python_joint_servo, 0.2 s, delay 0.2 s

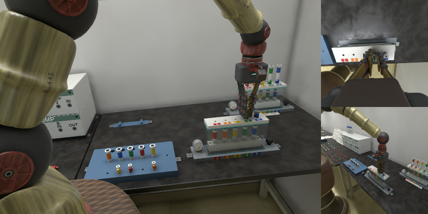R joints 69 34 24 68 1 54 -52, 287 -652 973, 1 1 -100, -30 -95 -1, 12. Torso joints 257. Base. Camera -278 -142 1352, 86 -28 -43, -35 -93 -9
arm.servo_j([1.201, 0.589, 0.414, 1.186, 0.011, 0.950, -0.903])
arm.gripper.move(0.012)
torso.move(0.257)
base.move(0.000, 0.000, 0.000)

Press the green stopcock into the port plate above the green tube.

arm.servo_j([1.201, 0.586, 0.416, 1.189, 0.012, 0.947, -0.905])
arm.gripper.move(0.022)
